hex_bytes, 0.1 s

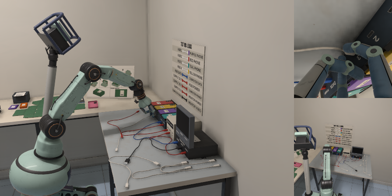R 13 682 1762, 40 91 11, 88 -41 23, 25, tips 0 29 102, 11 2 142, -19 8 146. Base. Camera 710, -1 30 95, 100 2 0

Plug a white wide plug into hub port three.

803810797800800800E5D8006A78B684180D7B37C682380C8048007FF
